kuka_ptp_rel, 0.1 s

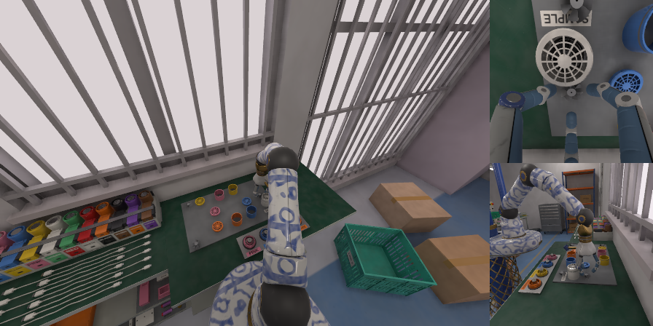R joints 30 55 9 77 -9 49 -79, 569 -236 799, 0 0 -100, 50 86 0, 52, tips 0 -34 147, 29 17 147, -29 17 147. Torso joints 513. Base. Camera 18 116 1549, 70 -32 -63, -42 -91 0

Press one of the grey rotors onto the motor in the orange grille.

PTP_REL {A1 -0.06, A2 0.74, A3 -0.08, A4 -0.19, A5 -0.08, A6 -0.55, A7 0.05}
GRIP(51.3)
